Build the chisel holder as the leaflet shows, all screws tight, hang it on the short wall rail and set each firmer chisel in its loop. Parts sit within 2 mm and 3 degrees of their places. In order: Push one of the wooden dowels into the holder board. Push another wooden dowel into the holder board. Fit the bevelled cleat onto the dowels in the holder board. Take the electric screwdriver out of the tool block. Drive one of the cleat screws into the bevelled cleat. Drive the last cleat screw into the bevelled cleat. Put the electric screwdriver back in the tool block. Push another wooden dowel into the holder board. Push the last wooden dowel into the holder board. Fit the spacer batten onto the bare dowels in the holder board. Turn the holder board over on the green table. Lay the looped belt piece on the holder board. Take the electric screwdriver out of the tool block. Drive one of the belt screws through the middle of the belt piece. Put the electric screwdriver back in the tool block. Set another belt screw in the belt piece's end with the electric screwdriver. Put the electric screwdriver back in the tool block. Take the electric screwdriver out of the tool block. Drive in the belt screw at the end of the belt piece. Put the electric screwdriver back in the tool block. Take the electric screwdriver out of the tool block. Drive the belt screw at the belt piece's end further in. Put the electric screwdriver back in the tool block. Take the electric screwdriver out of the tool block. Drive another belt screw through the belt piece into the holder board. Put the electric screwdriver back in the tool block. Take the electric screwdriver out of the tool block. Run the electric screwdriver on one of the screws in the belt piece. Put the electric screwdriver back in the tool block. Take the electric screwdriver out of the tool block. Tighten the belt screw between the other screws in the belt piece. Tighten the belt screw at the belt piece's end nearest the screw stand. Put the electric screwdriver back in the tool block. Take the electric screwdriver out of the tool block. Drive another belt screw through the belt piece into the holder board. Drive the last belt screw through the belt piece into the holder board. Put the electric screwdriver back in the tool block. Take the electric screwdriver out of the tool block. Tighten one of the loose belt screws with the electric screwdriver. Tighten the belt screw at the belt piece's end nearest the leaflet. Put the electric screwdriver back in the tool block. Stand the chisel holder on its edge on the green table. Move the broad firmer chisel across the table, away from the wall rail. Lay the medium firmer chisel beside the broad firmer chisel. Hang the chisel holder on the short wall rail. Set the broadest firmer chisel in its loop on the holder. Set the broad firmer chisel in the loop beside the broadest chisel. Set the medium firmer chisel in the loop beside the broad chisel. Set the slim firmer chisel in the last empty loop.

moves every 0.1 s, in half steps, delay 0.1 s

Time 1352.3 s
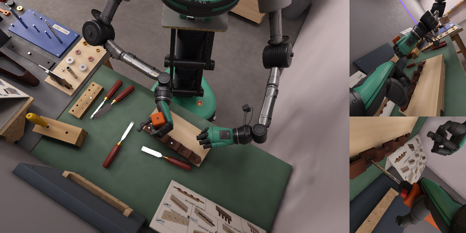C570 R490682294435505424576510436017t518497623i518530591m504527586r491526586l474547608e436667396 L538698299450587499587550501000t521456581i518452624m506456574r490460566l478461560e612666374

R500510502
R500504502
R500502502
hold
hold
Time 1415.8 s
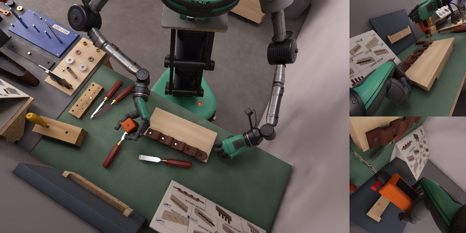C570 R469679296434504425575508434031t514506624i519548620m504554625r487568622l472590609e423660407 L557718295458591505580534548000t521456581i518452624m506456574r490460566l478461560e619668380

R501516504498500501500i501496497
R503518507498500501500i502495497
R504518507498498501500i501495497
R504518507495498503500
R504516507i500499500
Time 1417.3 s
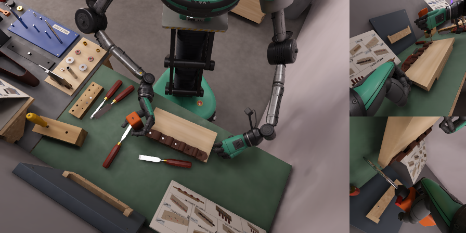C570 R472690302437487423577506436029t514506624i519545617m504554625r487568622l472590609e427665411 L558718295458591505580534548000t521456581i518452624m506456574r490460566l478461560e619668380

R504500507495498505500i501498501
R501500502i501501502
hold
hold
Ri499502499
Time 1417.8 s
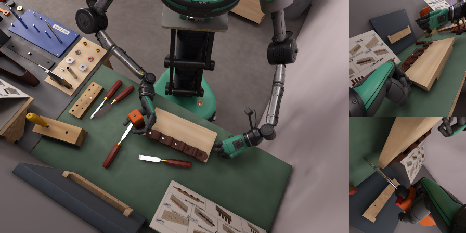C570 R474689303439482423577506437030t514506624i521546621m504554625r487568622l472590609e427666411 L558718295458591505580534548000t521456581i518452624m506456574r490460566l478461560e619668380

Ri498504500
Ri498505500
Ri499500500
Ri501498500
Ri502495500
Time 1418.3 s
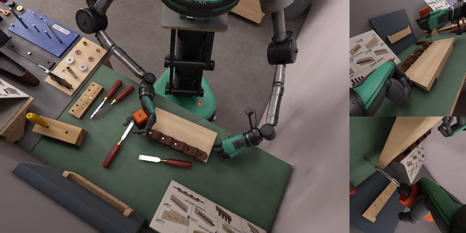C570 R474689303439482423577506437031t514506624i519550620m504554625r487568622l472590609e427666411 L558718295458591505580534548000t521456581i518452624m506456574r490460566l478461560e619668380

Ri502497500
R498500500i501497500
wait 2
Ri499500499
hold
Ri499495496m501488492r500489499l496500500
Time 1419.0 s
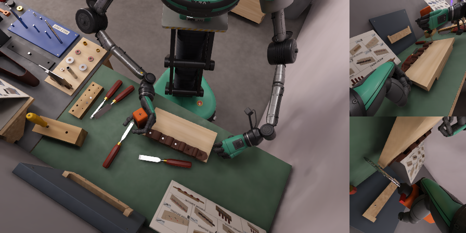C570 R473689303439482423577506437029t514506624i520546621m504554625r487568622l472590609e427666411 L558718295458591505580534548000t521456581i518452624m506456574r490460566l478461560e619668380

Ri500492494m501484490r501484494l497485503
Ri500493496m500485490r501484493l498483503
Rt500502500i499497498m500487488r502485492l500483502
Rt500502500i499500500m500488487r502486491l502484500
R500500498m500490489r502487490l503484499
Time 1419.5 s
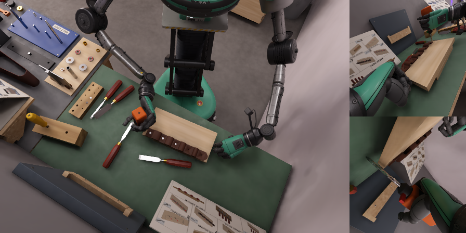C570 R473689304439482423577506437016t515506624i520541617m505534610r489546613l470568613e427666411 L557718295458591505580534548000t521456581i518452624m506456574r490460566l478461560e619668380

Rm501490486r502488489l505485498
Rt499500500i500497497m501490486r501489488l507486496
Rm502490486r500489488l508487496
R500498500m501491486r499490488l508487494
hold
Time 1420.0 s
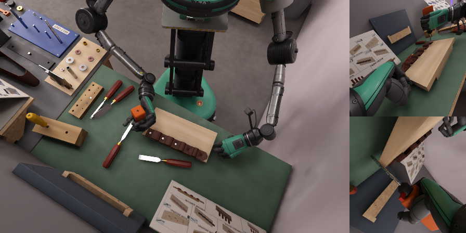C570 R473690303439482423577507437013t517506624i520539614m506529603r490535604l475547610e427666411 L557718295458591505580534548000t521456581i518452624m506456574r490460566l478461560e619668380

Ri500498498l503499499
Rl503498498
Ri499493494m500502498r502497493l499506501
Ri499491492m499501496r503493488l502496497
Ri499491492r504492487l504491495
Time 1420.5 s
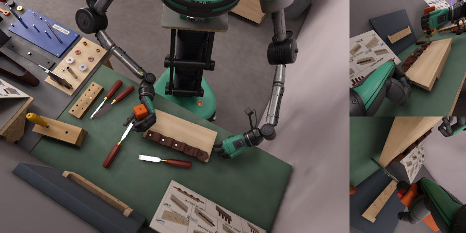C570 R474689303439482423577506437013t516506624i520541613m506528600r491528597l477549609e427666411 L558718295458591505580534548000t521456581i518453624m506456574r490460566l478461560e619668380

Ri499492492m500498493r503493487l505488494
Ri499493492m500498493r501495489l504490494
Ri499493492m500498493r500497491
Ri499492490m500499493r499499493l503494495
Ri498491489m500499493r500499494l504495495
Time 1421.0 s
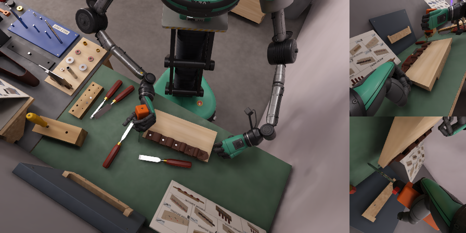C570 R473689303439481423577506437012t516505624i520537606m505527595r492523590l479539604e427666411 L558718295458591505580534548000t521456581i518453624m506456574r490460566l478461560e619668380

Ri498491489m500499493r500499494l504495495
Ri498491489m501497491r501498492l505494494
Ri498490488m501496489r501496490l505492493
Rm501495488r501495488l506491492
Ri498490488m500495487r501494487l506490491
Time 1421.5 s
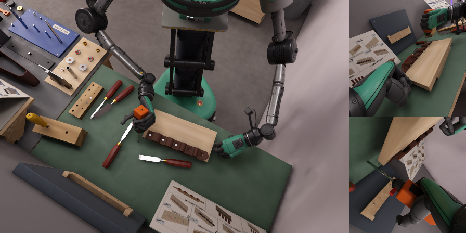C570 R473688303439479424577506436022t518497622i520537604m506530592r491527590l479539602e427666411 L557718295458591505580534548000t521456581i518453624m506456574r490460566l478461560e619668380

R502508500r501494487l506490490
R496500499509498490500i498490488m500495487r501494487l506490490
R487488495511500488500i498492488m500497489r501497488l504496493
R485480493511500488500m500497488r501496487l504496493
R485474493509500490500l504495493e481476495
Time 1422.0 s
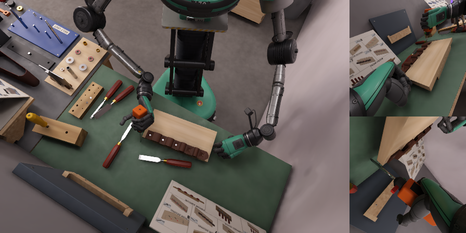C570 R471687302438486423577506437015t516501623i519534598m505528588r492524585l481531594e425664411 L557718295458591505580534548000t521456581i518452624m506456574r490460566l478461560e619668380

R485472494507500489500r500496487l504494491
R487478495506500491500l504493490
R493488496l505492489
hold
hold
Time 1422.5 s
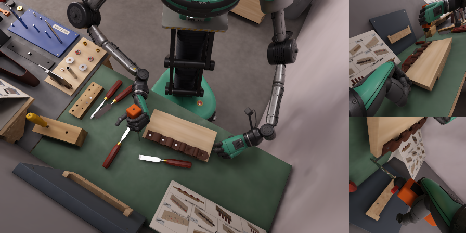C570 R468683301438493422578504437015t518502623i519535598m505528589r492524586l480530592e422660411 L558718295458591505580534548000t521456581i518452624m506456574r490460566l478461560e619668380

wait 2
R501498502502500499500
R500494502
R492462500
R478428499502500500500
R446430496506500499500
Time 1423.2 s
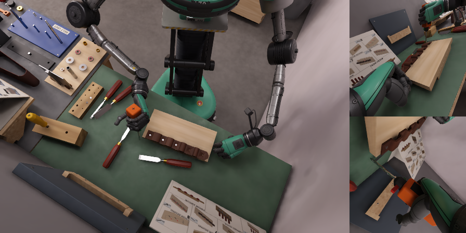C570 R468680301438494422578504437017t518500623i520536599m505528589r492524586l480530592e421658411 L557718295458591505580534548000t521456581i518452624m506456574r490460566l478461560e619668380

R415456493510500500500
R396478490512502501500
R392486489512502501500
R392490489511502498500
R392490489511500498500
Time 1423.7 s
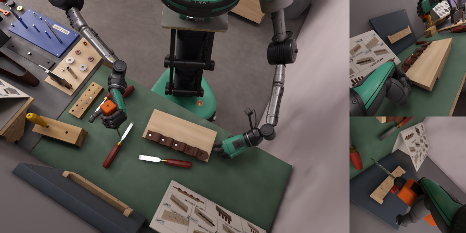C570 R446670299437500422578509437018t518499623i520536599m505528589r492524586l480530592e410641416 L557718295458591505580534548000t521456581i518452624m506456574r490460566l478461560e619668380

R394490490512500501500t498507501l504497495
R392488489512502501500i499496494m500499492l504499496
R392488487513502499500t499503500r500499492l504498495
R392490487513502499500
R394490488512500501500t498502500l504498494
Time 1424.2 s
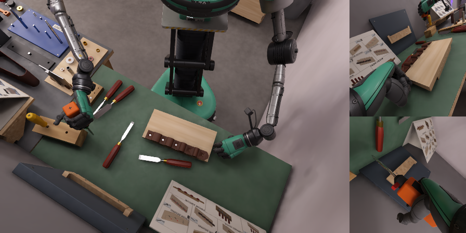C570 R418668296437507423577515438010t516503624i518531594m505525583r492522580l482526587e405625422 L557718295458591505580534548000t521456581i518452624m506456574r490460566l478461560e619668380

R398492489512500501500i499495494l505498494
R417504493510502500500
R441516497506502499500
R469518501504500499500
hold
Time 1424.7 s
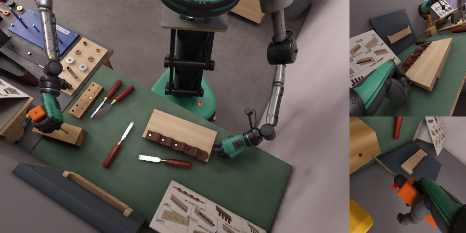C570 R395669293436513424577521439011t516502623i519532595m505526584r492523582l482528587e405623422 L557718295458591505580534548000t521456581i518452624m506456574r490460566l478461560e619668380

hold
Rl503500497
Rt500503500i499497494m500499493l504500497
Ri499496493l504500496
hold
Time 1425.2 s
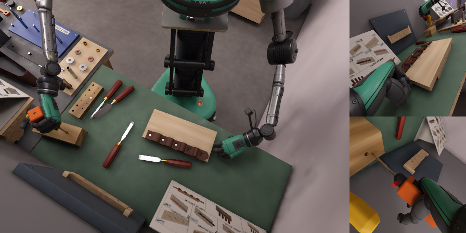C570 R394670294436514424577521439009t515503623i518529591m505525581r492522578l483526584e405624422 L557718295458591505580534548000t521456581i518452624m506456574r490460566l478461560e619668380

Rl505499495
Rt499503501m500500492
hold
hold
R501498502
hold
Rl505499494
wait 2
R497494503
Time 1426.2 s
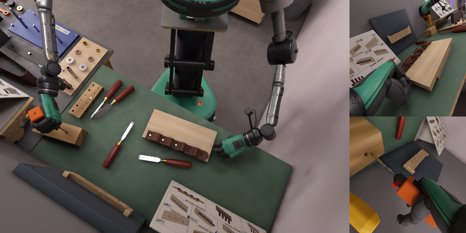C570 R394670294436514424577521439012t516501623i518530592m505525582r492522580l483528584e405624422 L557718295458591505580534548000t521456581i518452624m506456574r490460566l478461560e619668380

R495490505
R488492506
R486498507
R488502506
R495502503
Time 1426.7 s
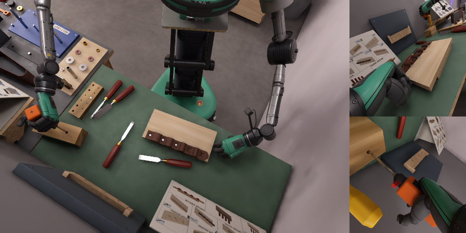C570 R392669295436514424577521439012t516501623i518530592m505525582r492522580l483528584e405622423 L557718295458591505580534548000t521456581i518452624m506456574r490460566l478461560e619668380

hold
hold
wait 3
R500504502
R500510502
R500514500
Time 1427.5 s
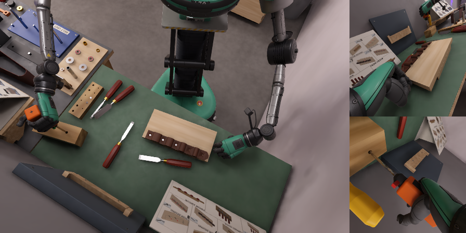C570 R391670295436514424577521439012t516501623i518530592m505525582r492522580l483528584e405623423 L557718295458591505580534548000t521456581i518452624m506456574r490460566l478461560e619668380

R502512500
hold
R500500502
hold
hold
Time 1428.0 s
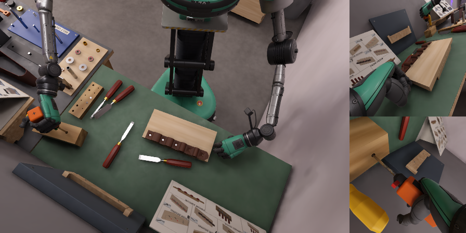C570 R392673295436514424577521439012t516501623i518530592m505525582r492522580l483528584e405625422 L557718295458591505580534548000t521456581i518452624m506456574r490460566l478461560e619668380

R502520499503500503500
R505542497505500505500e505524489
R507552496505500505500e507532487
R507546497505500505500e507528487
R504534499e506520493
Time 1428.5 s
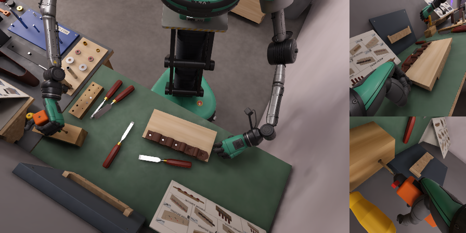C570 R393680294436514425576524440012t516501623i518530592m505525582r492522580l483528584e406629420 L558718295458591505580534548000t521456581i518452624m506456574r490460566l478461560e619668380

R500518500e503512495
R500512502
R500510502
R500506502
hold
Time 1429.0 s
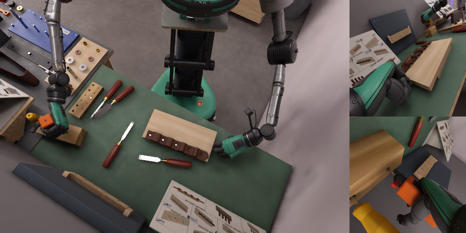C570 R393686293435514425576526440012t516501623i518530592m505525582r492522580l483528584e407634419 L557718295458591505580534548000t521456581i518452624m506456574r490460566l478461560e619668380

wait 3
Rt499503500i499497496m500500495r500499496l503499497
Rt501500500i500499500m500499500r500499500l500499500
Rt500499500i500501500m500501500r500501500l500501500
Rt499497500m500502500r499501500l499501500
R500498502500500500500t498497500i500500499m500502500r499502500l499501500
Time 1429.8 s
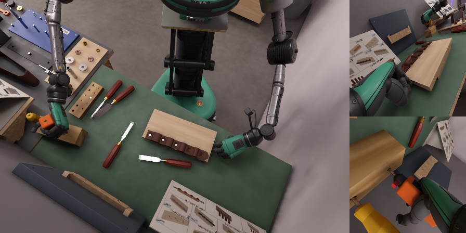C570 R393686293435514425576526440014t517500623i519533595m505526584r492523583l480529586e407634419 L557718295458591505580534548000t521456581i518452624m506456574r490460566l478461560e619668380

Rt498497500i500501502m500504503r499503503l500501500
Rt500493500i503526523m500523525r497528527l496524517
Rt498492500i504545529m499547536r496549533l493546522
R500500502t499494500i501558520m500548530r497544527l491554517
Rt500498500i499550503m499535514r499530511l495537505
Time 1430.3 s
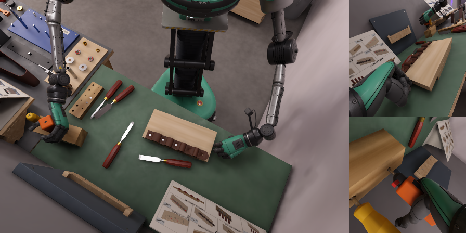C570 R393686293435513425575526440061t516489623i523569623m505560617r488560614l473564608e407634419 L557718295458591505580534548000t521456581i518452624m506456574r490460566l478461560e619668380

Rt501501500i496534494m499518504r500520504l501514500
Rt499510503i498499500m499499502r500513502l502503499
Rt499524504i500476503m500500501r500510501l502502499
Rt500539501i501466503m500486498r500494500l500498500
Rt502544496i500470499m500486497l500494499
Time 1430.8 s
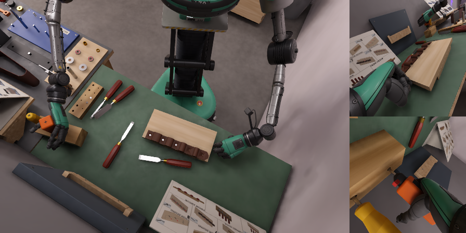C570 R393686294435514425576526440067t515504626i520590625m504581625r488588622l473587610e407634419 L557718295458591505580534548000t521456581i518452624m506456574r490460566l478461560e619668380

Rt501525497i500486499m500490498
Rt500517494i500483497m500483499r500493500l500493499
Rt499504498i500490499m500488501r500489500l499491499
Rt498497500i500495500m500493501r500485500l500486500
Rt498491502i501502501m500501501r500488500l500488500
